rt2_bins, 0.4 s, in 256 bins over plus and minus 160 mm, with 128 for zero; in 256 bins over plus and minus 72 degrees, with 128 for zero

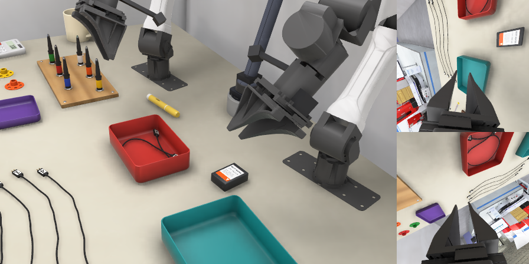R 289 -156 171, 54 29 -79, 7 92 38, 25. L 276 239 172, 63 -19 -75, -67 35 -66, 25. Camera 728 663 557, -55 -64 -54, -77 64 3

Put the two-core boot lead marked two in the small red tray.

0 128 125 129 127 126 130 171 128 128 128 128 128 128 168
